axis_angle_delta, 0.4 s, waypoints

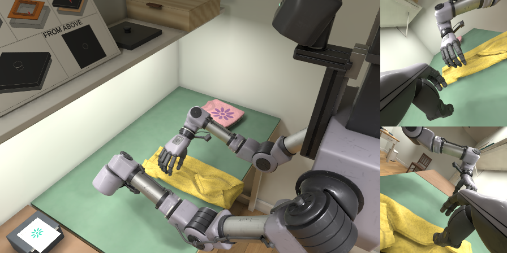R 566 -68 63, 3 35 -94, 10 93 35, 49, tips 15 15 124, 23 79 125, 5 79 125, -14 79 122, -35 80 109. L 629 80 88, 7 -22 -97, -28 93 -23, 41, tips 15 -19 124, 23 -75 125, 5 -75 125, -13 -75 122, -34 -75 109. Base. Camera 76 631 938, 40 -68 -61, -86 -52 1

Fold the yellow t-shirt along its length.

right position: 4.0 -0.7 1.1; rotation: -0.33 0.04 -0.94 12.4; gripper: 4.7; thumb: 0.0 0.3 0.0; index: 0.0 -0.1 0.0; middle: 0.0 -0.1 0.0; ring: 0.0 0.0 0.0; little: 0.0 -0.1 0.0
left position: 1.9 -0.3 -0.4; rotation: 0.21 0.07 0.98 7.2; gripper: 4.2; thumb: 0.0 0.1 0.0; index: 0.0 0.1 0.0; middle: 0.0 -0.1 0.0; ring: 0.0 0.0 0.0; little: 0.0 -0.1 0.0
